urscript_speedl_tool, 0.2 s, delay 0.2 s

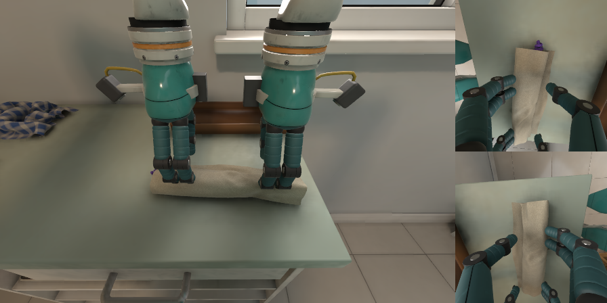R 65 196 186, 0 100 -4, -2 -4 -100, 45, tips 0 -31 145, 12 30 147, -12 30 146. L -67 196 197, 0 100 -6, 1 6 100, 48, tips 0 33 145, 12 -32 147, -12 -32 147. Base. Head 0 42. Camera 1049, 0 67 74, 100 0 0

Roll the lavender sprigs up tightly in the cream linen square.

speedl(in_tool([0.001, -0.002, 0.043, -0.02, 0.00, 0.00]), a=5) # right
rq_move(178) # right
set_thumb([0.000, 0.000, 0.000]) # right
set_index([0.000, 0.000, 0.000]) # right
set_middle([0.000, -0.007, -0.002]) # right
speedl(in_tool([-0.004, 0.003, 0.043, 0.04, 0.00, 0.00]), a=5) # left
rq_move(170) # left
set_thumb([0.000, 0.000, 0.000]) # left
set_index([0.000, 0.000, 0.000]) # left
set_middle([0.000, 0.000, 0.000]) # left
set_base([0.000, 0.000, 0.00])
set_head([0.00, 0.00])
